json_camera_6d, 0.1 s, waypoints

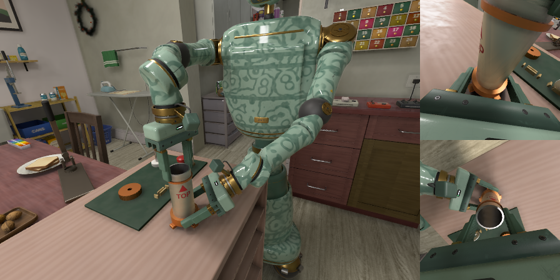R -74 68 453, 7 92 38, -64 33 -70, 56. L -64 183 500, -86 51 0, -22 -37 90, 71. Base. Camera 379, -6 -92 -38
{"right": {"position": [-0.074, 0.068, 0.453], "rotation": [0.769, 0.195, -0.609, -0.636, 0.333, -0.696], "gripper": 0.056}, "left": {"position": [-0.064, 0.183, 0.500], "rotation": [-0.464, -0.775, -0.428, -0.219, -0.367, 0.904], "gripper": 0.071}, "base": [0.000, 0.000, 0.000]}

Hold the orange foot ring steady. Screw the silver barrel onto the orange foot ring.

{"right": {"position": [-0.074, 0.068, 0.452], "rotation": [0.745, 0.207, -0.635, -0.664, 0.326, -0.673], "gripper": 0.068}, "left": {"position": [-0.064, 0.183, 0.500], "rotation": [-0.468, -0.779, -0.417, -0.218, -0.355, 0.909], "gripper": 0.061}, "base": [0.000, -0.001, 0.001]}
